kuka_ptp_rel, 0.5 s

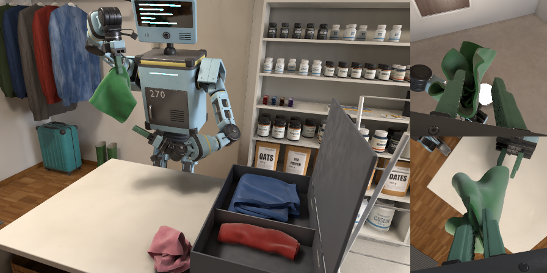R joints 132 7 -91 58 -58 108 -87, 470 -27 1323, -8 7 -99, 59 81 1, 11. L joints 41 30 -46 88 -6 45 41, 494 54 1084, 25 -84 49, 88 41 25, 34. Torso joints 506. Base. Camera 1455 673 1467, -89 -28 -35, -31 95 4

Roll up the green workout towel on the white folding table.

R: PTP_REL {A1 -0.07, A2 0.00, A3 0.17, A4 0.03, A5 -0.09, A6 0.12, A7 -0.73}
R: GRIP(6.2)
L: PTP_REL {A1 0.91, A2 0.81, A3 -1.28, A4 1.29, A5 0.85, A6 -1.84, A7 3.59}
